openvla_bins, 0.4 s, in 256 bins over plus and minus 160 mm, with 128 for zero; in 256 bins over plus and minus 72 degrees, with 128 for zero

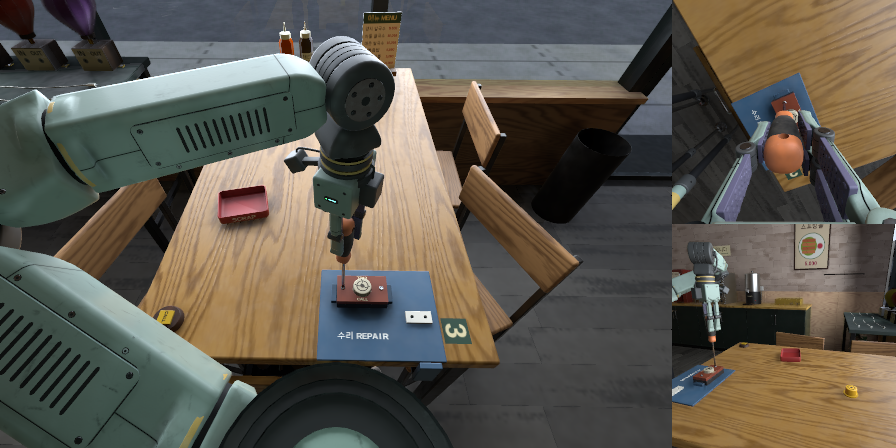R 11 19 500, -1 64 77, 43 -69 58, 31. Base. Head 0 50. Camera 597, 0 -64 -77

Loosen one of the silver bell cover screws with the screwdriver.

128 125 124 128 115 114 46 128 128 128 128 128
